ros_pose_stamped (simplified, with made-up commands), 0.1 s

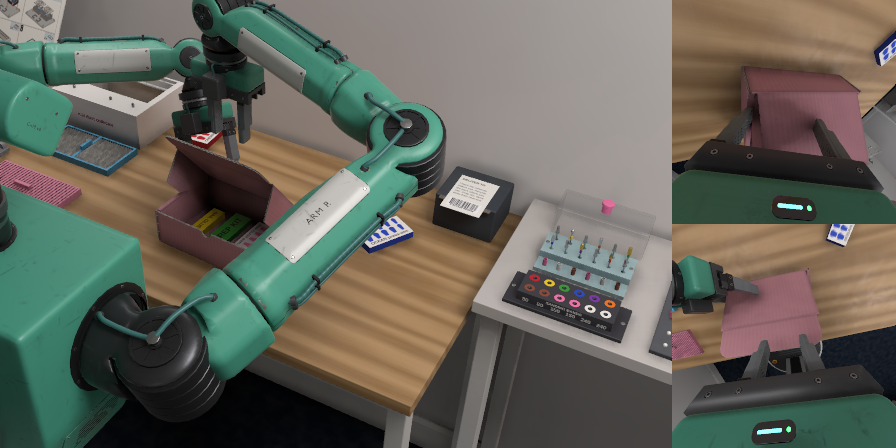R 530 -29 267, 1 -1 -100, -5 -100 1, 44. L 608 67 106, -31 -40 -86, 3 -91 41, 90. Base. Camera -449 -711 993, 71 35 -61, 47 -88 4
right_pose: {position: {x: 0.5299, y: -0.0290, z: 0.2672}, orientation: {x: 1.000, y: -0.027, z: 0.003, w: 0.004}}
right_gripper: {position: 0.0440}
left_pose: {position: {x: 0.6077, y: 0.0672, z: 0.1056}, orientation: {x: 0.964, y: -0.017, z: -0.159, w: 0.210}}
left_gripper: {position: 0.0900}
base: {forward: 0.0000, left: 0.0000, turn_left: 0.000}

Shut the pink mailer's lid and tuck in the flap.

right_pose: {position: {x: 0.5281, y: -0.0061, z: 0.2438}, orientation: {x: 1.000, y: -0.026, z: 0.000, w: 0.003}}
left_pose: {position: {x: 0.6058, y: 0.0682, z: 0.0978}, orientation: {x: 0.964, y: -0.018, z: -0.161, w: 0.210}}
left_gripper: {position: 0.0903}
